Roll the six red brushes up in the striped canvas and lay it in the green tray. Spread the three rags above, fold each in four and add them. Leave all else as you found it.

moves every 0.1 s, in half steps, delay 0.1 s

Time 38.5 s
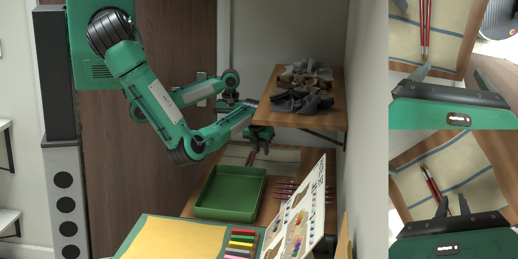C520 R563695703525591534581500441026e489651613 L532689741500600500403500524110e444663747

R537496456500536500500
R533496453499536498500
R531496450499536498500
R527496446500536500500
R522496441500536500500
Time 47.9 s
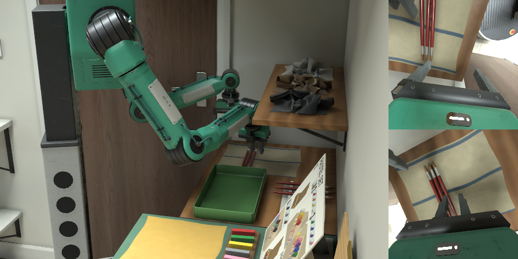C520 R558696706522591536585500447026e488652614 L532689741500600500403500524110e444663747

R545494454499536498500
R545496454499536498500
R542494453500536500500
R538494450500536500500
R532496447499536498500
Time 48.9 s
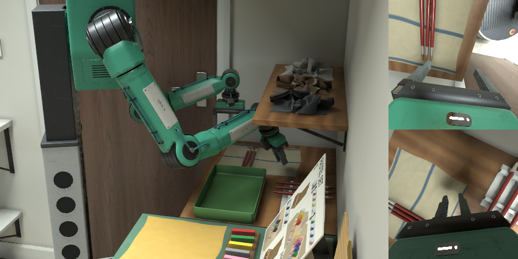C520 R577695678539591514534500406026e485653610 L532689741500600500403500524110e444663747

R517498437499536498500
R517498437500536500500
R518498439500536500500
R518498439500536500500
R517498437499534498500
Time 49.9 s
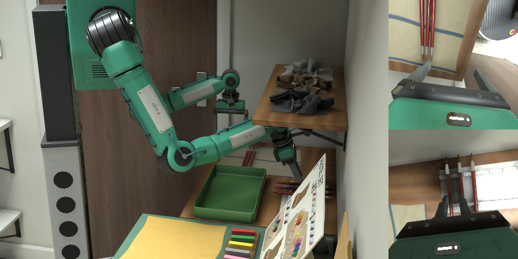C520 R584696643541591492480500402026e481654602 L532689741500600500403500524110e444663747

R494508430500508500500
R498518448
R500526472500502500500
R502528487
R502524499
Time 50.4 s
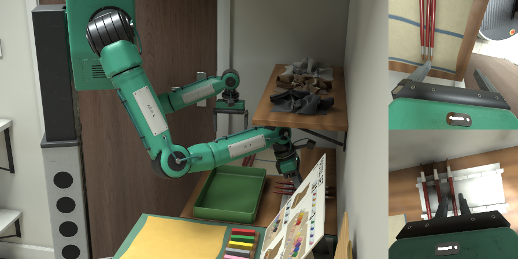C520 R585701631541591490476500403026e478655596 L532689741500600500403500524110e444663747

R500518500
R500510500
R498504501
hold
hold
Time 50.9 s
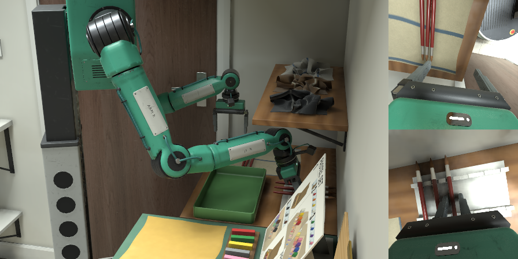C520 R585704631541591490476500403026e478655597 L532689741500600500403500524110e444663747

hold
hold
hold
hold
R498498501
hold
hold
R498496501499500498474
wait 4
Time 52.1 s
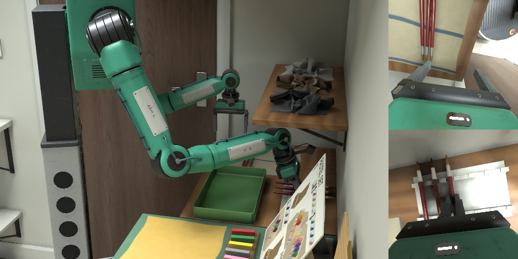C520 R585704631541590490476500403010e478655597 L532689741500600500403500524110e444663747

hold
R497490502
R497480502
R496468505
R495462515
R499468542498494501500
R506478570498488501500
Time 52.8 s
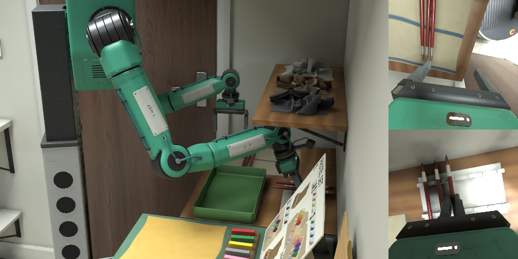C520 R584698633541590490477500403010e479655598 L532689741500600500403500524110e444663747

R508488587500484500500
R509494592500484500500
R509496592500484500500
R508494590500484500500
R501496587502480499500
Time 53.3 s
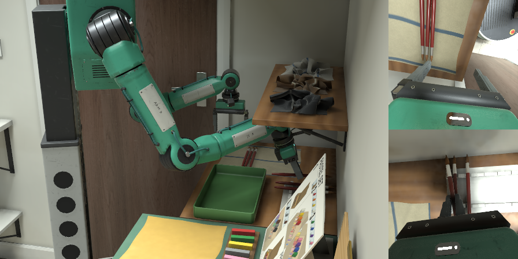C520 R587696656542591495491499400010e486653611 L532689741500600500403500524110e444663747

R495496579502478499500e519492529
R488496567500472500500
R481496559500466500500
R475498553500464500500
R474498552502464499500
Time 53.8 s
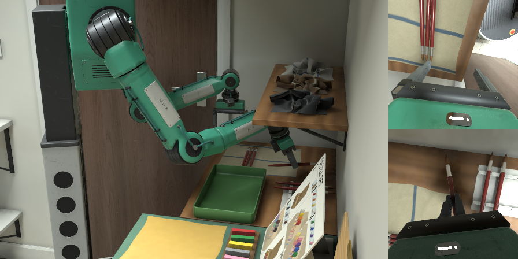C520 R584695675542591506515499401010e488652615 L532689741500600500403500524110e444663747

R475498553503464501500
R474498552501466502500
R473498554500466500500
R472498553500464500500
R471498551500464500500
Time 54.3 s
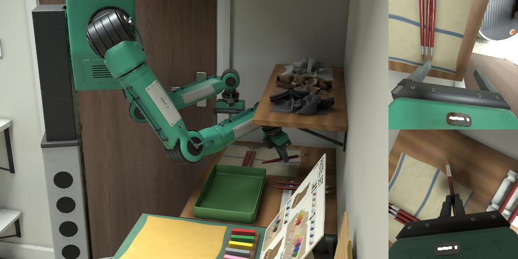C520 R578695689538591519546500411010e489652616 L532689741500600500403500524110e444663747

R469498550500464500500
R463500549500464500500
R457502545500466500500
R450504542500466500500
R442504540501464502500
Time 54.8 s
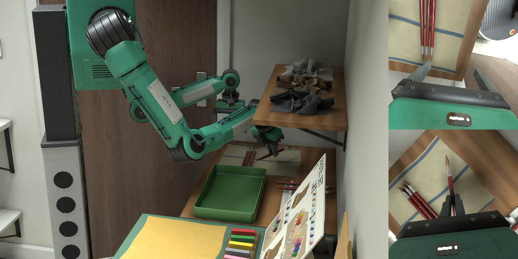C520 R568696702530591530572499430010e489651617 L532689741500600500403500524110e444663747

R440504536501464502500
R442504535500466500500
R443504537500464500500
R441504538500464500500
R445504533500464500500
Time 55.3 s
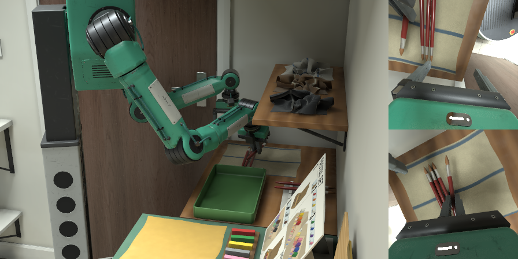C520 R553698712518591538591500458010e488652617 L532689741500600500403500524110e444663747

R451506528500468500500
R464510521501478502500
R473514513
R485516506
R492514502
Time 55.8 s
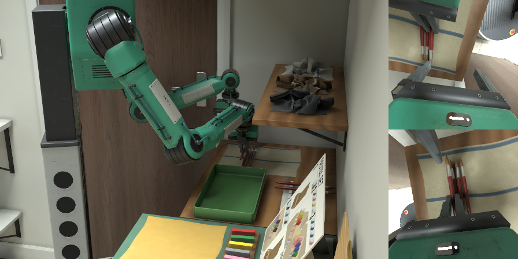C520 R543701718510591540597500476010e487653618 L532689741500600500403500524110e444663747

R497506499
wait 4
R499498498
hold
hold
R499498498501500497516
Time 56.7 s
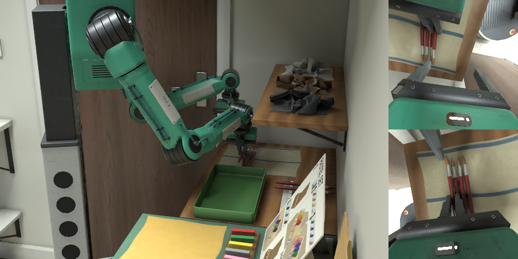C520 R543702718510591541597500476010e486653618 L532689741500600500403500524110e444663747

hold
R497500499500500500500
hold
R497498499
hold
R499494498
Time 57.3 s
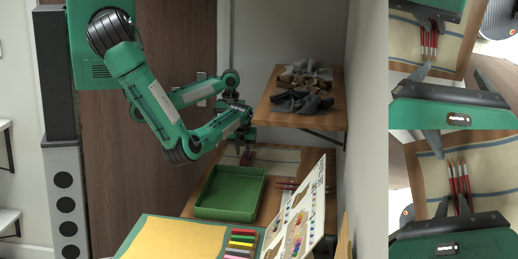C520 R543702718510591541597500476026e486653618 L532689741500600500403500524110e444663747

R501484497
R505476493500502500500
R513470486500508500500
R526474473500518500500
R541484463500526500500
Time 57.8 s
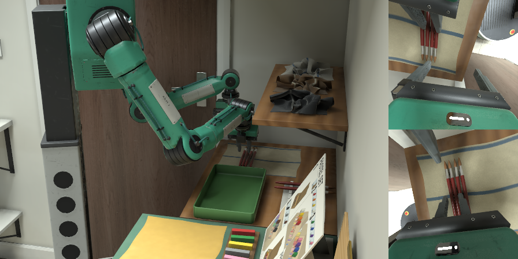C520 R546697715513591540595500470026e487652616 L532689741500600500403500524110e444663747

R549492456500534500500
R549494453500536500500
R549494453500536500500
R549494453499536498500
R549494453499536498500
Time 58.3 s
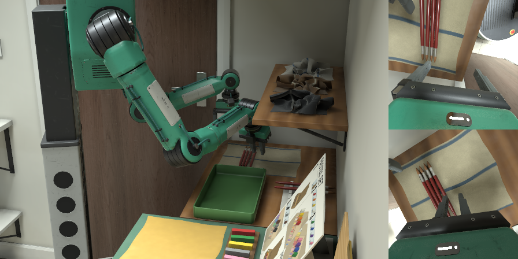C520 R560696703525591534581500441026e487653613 L532689741500600500403500524110e444663747

R549494453500536500500
R546496451500536500500
R542496448499536498500
R535496445499536498500
R527496443500536500500
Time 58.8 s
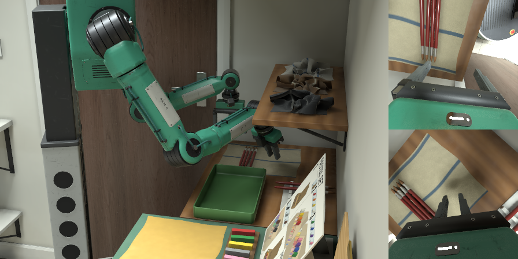C520 R572695690534591524557500418026e487653612 L532689741500600500403500524110e444663747

R521498440500536500500
R518498439499536498500e494502485
R518498439499536498500
R518498439500536500500
R518498439500536500500
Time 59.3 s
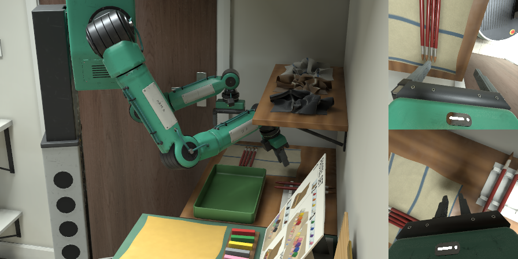C520 R578695674540591511528500404026e484654609 L532689741500600500403500524110e444663747

R518498439500536500500
R518498439500534500500
R518498439499534498500
R518498439499536498500
R515500438500534500500
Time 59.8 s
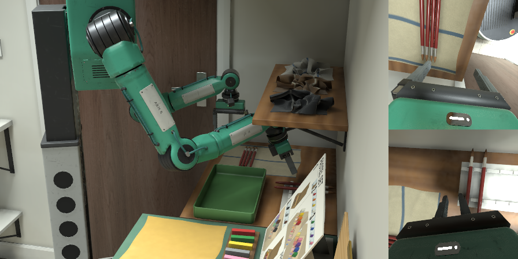C520 R583695658542591498495500400026e483654608 L532689741500600500403500524110e444663747

R512502433500528500500
R510506425500522500500
R507512432500516500500
R505520449499510498500
R503526473
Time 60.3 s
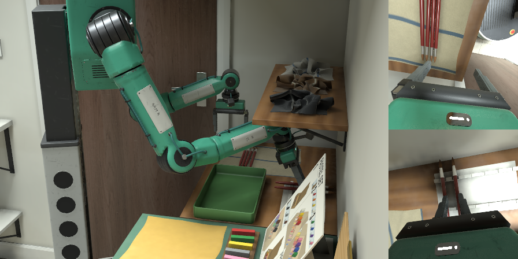C520 R586698641541591490477500403026e481654603 L532689741500600500403500524110e444663747

R501528490500502500500
R502526499
R501520502
R500510500
hold
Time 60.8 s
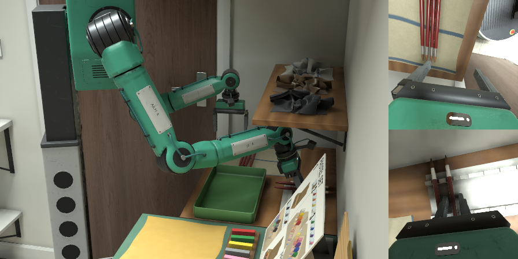C520 R587704640541591490476500403026e481655604 L532689741500600500403500524110e444663747

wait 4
R498498501
hold
hold
R498498501500500500474
hold
hold
hold
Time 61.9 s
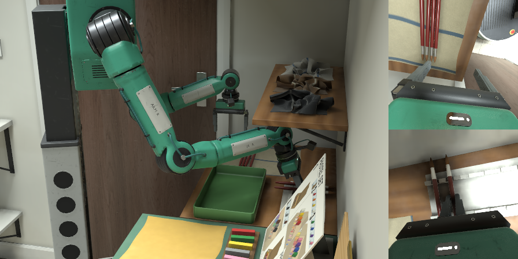C520 R587704640541591490476500403010e481655604 L532689741500600500403500524110e444663747

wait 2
R498488501
R497478502
R494468506
R495462515500498500500e511494499
R499468542500492500500
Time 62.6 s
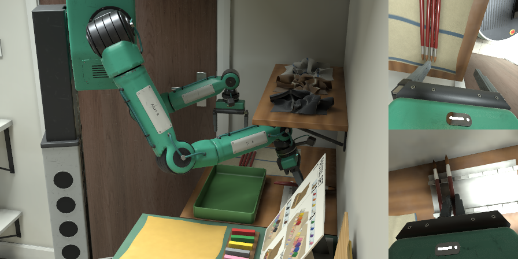C520 R586699642541591490476500403010e482654604 L532689741500600500403500524110e444663747

R503478570500484500500
R502490589500478500500
R504492592500478500500
R498494589500476500500
R491496581500474500500
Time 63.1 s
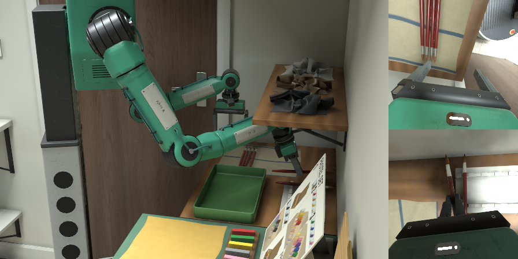C520 R587696663542591497494499400010e487653613 L532689741500600500403500524110e444663747

R486496568502470499500
R481498559502466499500
R475498553500464500500
R474498552500464500500
R475498553500464500500
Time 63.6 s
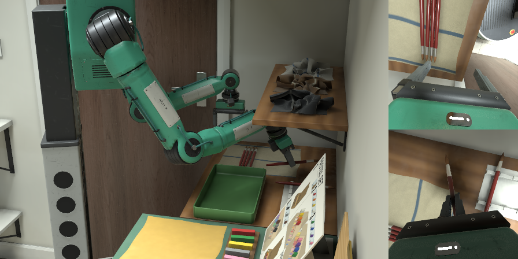C520 R582695679541591510525499403010e487652616 L532689741500600500403500524110e444663747

R473498554500464500500e512494500
R473496554500464500500
R474496552502464499500
R471498551503466501500
R468500548500466500500
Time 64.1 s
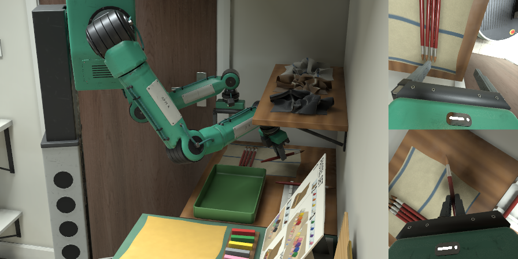C520 R576695693536591523554500416010e489651616 L532689741500600500403500524110e444663747

R465500548500464500500
R461502545500464500500
R458502540500464500500
R455504537500464500500
R453504534500466500500
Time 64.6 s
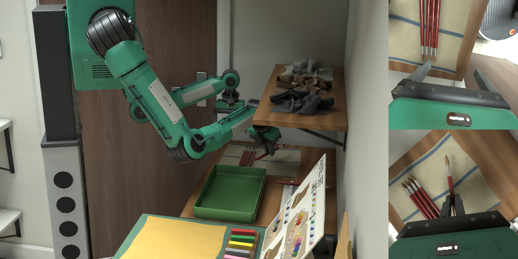C520 R565696705527591533579499438010e490651617 L532689741500600500403500524110e444663747

R449504536501464502500
R449504536501464502500
R451504535500464500500
R457504529500466500500
R461506525500468500500
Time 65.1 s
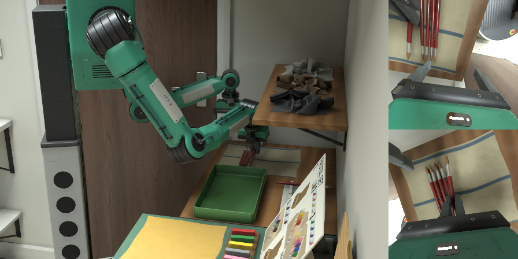C520 R553698714514591539594500467010e490651617 L532689741500600500403500524110e444663747

R469510518500478500500
R477514513
R485516506
R490514503
R496508500
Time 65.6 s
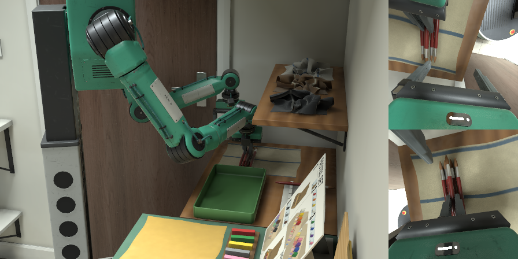C520 R548702717510591540597500476010e489652618 L532689741500600500403500524110e444663747

hold
hold
hold
R497498499500500500516
hold
hold
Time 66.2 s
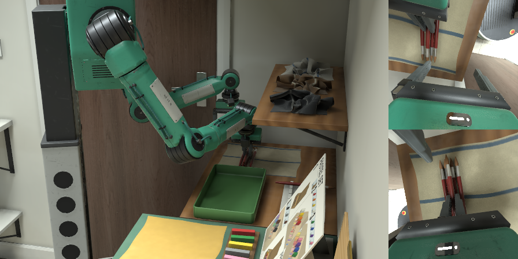C520 R548703717510591540597500476026e489652618 L532689741500600500403500524110e444663747

hold
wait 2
R499492498
R501484497
R505476493500502500500
R513470486500508500500
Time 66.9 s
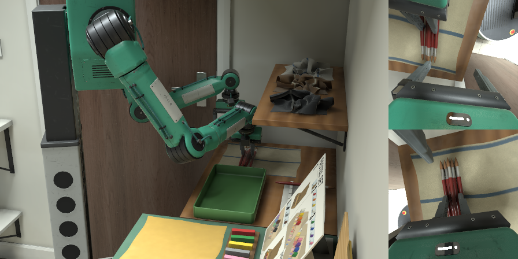C520 R548701717510591540597500476026e489651618 L532689741500600500403500524110e444663747

R525472474502518499500
R535482461500528500500
R539492455500536500500
R541494456500538500500
R543496455500538500500
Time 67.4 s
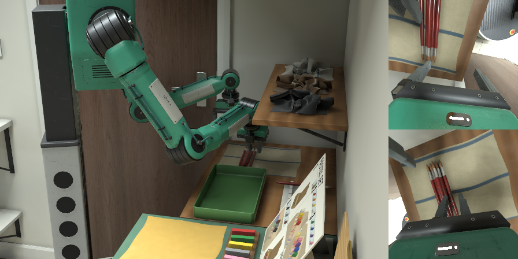C520 R556696708519591537589500454026e488652614 L532689741500600500403500524110e444663747

R543494455499536498500
R542494453499536498500
R542494453500538500500
R539496452500538500500
R534496451500536500500
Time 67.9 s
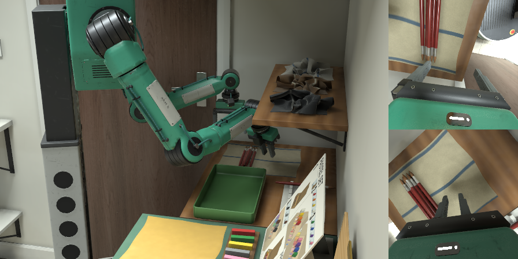C520 R568695696530591529568500427026e487652613 L532689741500600500403500524110e444663747

R530496448499536498500
R526496444499538498500
R521498444500538500500
R521498444500538500500
R521498444499536498500
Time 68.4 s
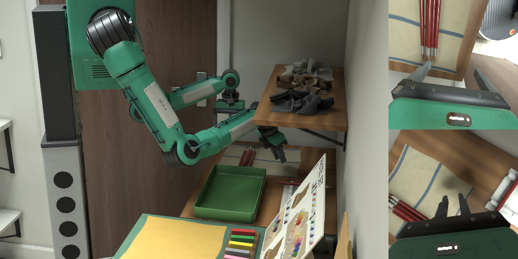C520 R576695682538591517540500408026e485653612 L532689741500600500403500524110e444663747

R521498444499536498500
R521498444500538500500
R519498445500538500500
R518498443500536500500
R520498442500538500500
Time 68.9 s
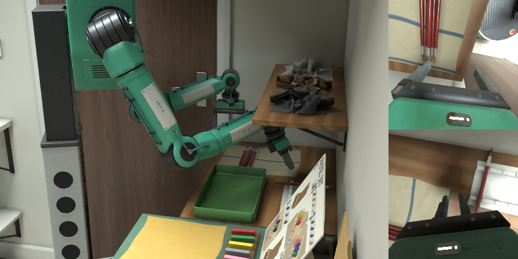C520 R582695668542591503507500400026e484654611 L532689741500600500403500524110e444663747

R521500440499536498500
R521504435499532498500e509494492
R518512439500526500500e509494488
R515520450500518500500
R509528472500510500500
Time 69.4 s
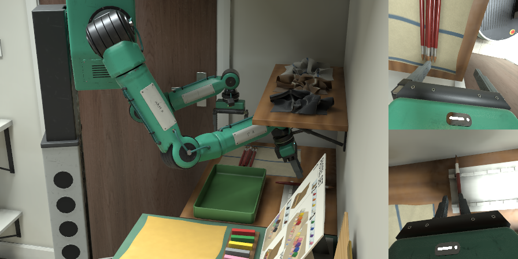C520 R588697652541591491479500402026e485653610 L532689741500600500403500524110e444663747

R505530488
R502526496
R500520500
R500512500
hold
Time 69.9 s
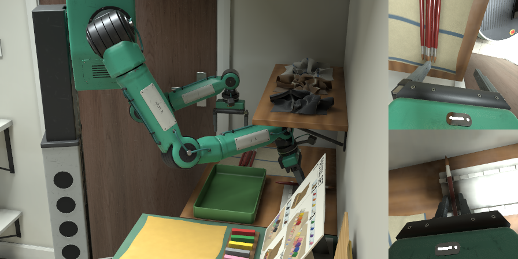C520 R589704649541591490476500403026e485653610 L532689741500600500403500524110e444663747

hold
hold
R497498499500500500474
hold
hold
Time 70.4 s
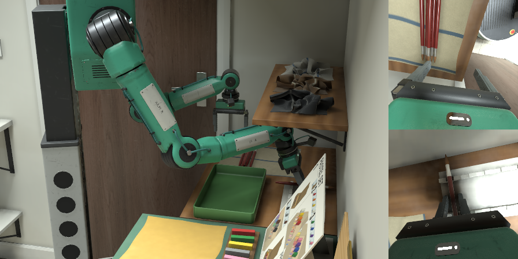C520 R589704649541591490476500403010e485654610 L532689741500600500403500524110e444663747

hold
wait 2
R498488501
R497478502
R494466506
R493462516500498500500
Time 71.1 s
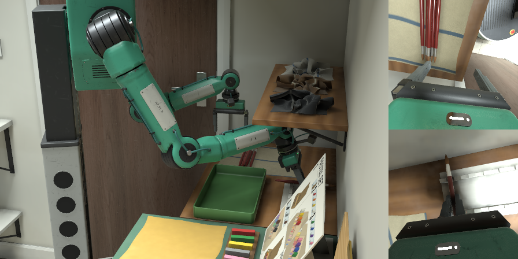C520 R589701650541591490476500403010e485653610 L532689741500600500403500524110e444663747

R494466538500488500500
R496478562500476500500
R492488578500470500500
R489492582500468500500
R484494573500466500500
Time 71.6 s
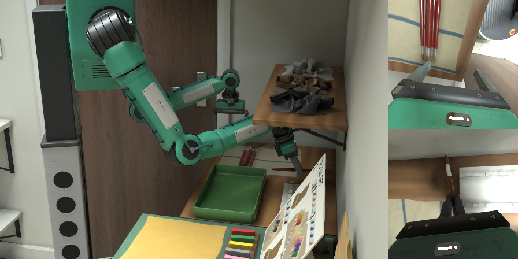C520 R587696666542591498496500400010e487653615 L532689741500600500403500524110e444663747

R480496562500464500500
R476498555502464499500e505496497
R474498552502464499500
R474498552500464500500
R475498553500464500500
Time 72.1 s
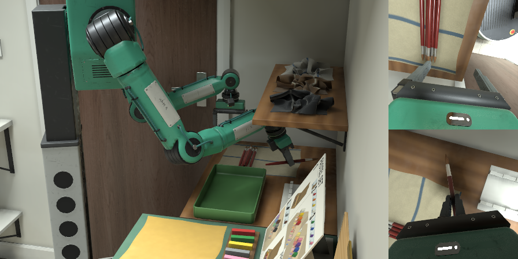C520 R581696681541591512529499404010e488652615 L532689741500600500403500524110e444663747

R473498554500464500500
R472498553500464500500
R472498553500466500500
R471498551500466500500
R468500548501464502500
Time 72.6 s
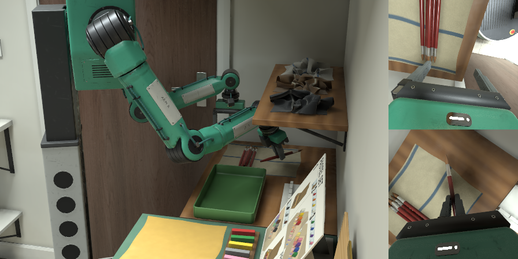C520 R575696695535591523558499418010e489651617 L532689741500600500403500524110e444663747

R466500545503464501500
R464500541502464499500
R461500536500464500500
R460500534500464500500
R461500532500466500500
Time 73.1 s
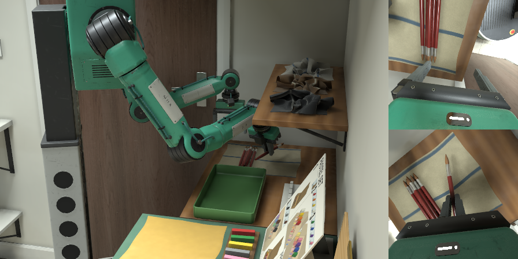C520 R565696706525591534581500442010e490651617 L532689741500600500403500524110e444663747

R459502533500466500500
R458502531500464500500
R461502529500464500500
R466502524500466500500
R469506522501476502500
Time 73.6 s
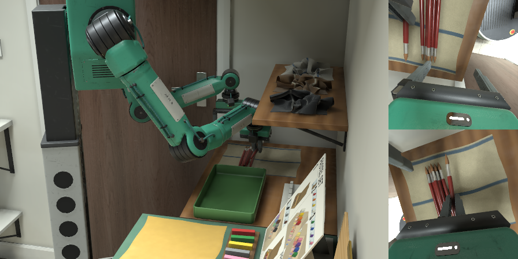C520 R555697714513591540595499470010e491650618 L532689741500600500403500524110e444663747

R475510517501486502500
R483512510
R489510504
R494506501
R497502499
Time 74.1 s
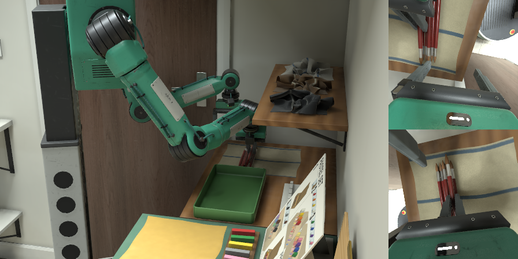C520 R551700716510591541597500476010e491650619 L532689741500600500403500524110e444663747

hold
hold
R499498498500500500518
hold
hold
hold
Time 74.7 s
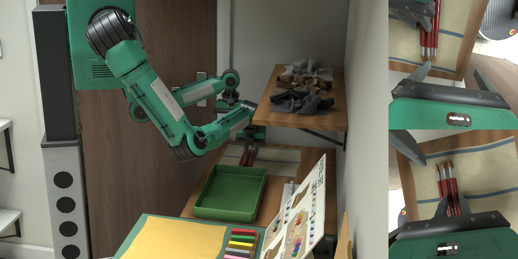C520 R551700716510591541597500476028e491650619 L532689741500600500403500524110e444663747

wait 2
R497496499
R494490497
R490482494
R481478490496500500500
R470480485491500500500
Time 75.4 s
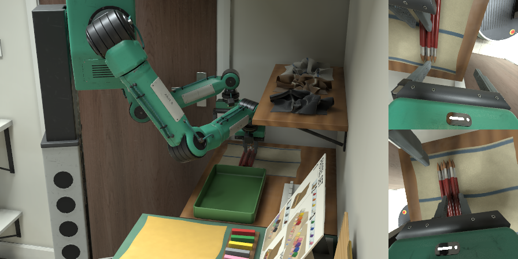C520 R549698715510591540597500476028e490650617 L532689741500600500403500524110e444663747

R457488481483500503500
R446496478476500507500
R437500478473500509500
R439504477472500507500
R444510479472500507500
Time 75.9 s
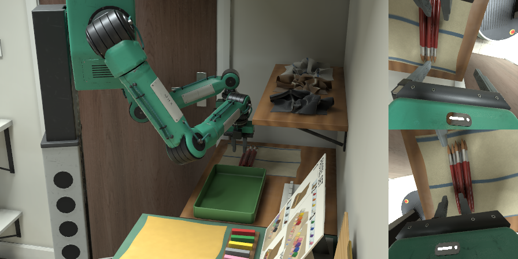C520 R536697709505598520597500476028e489651617 L532689741500600500403500524110e444663747

R452516484476500507500
R459522489478500506500
R464526493482500505500
R472522495486500503500
R481518495490500503500
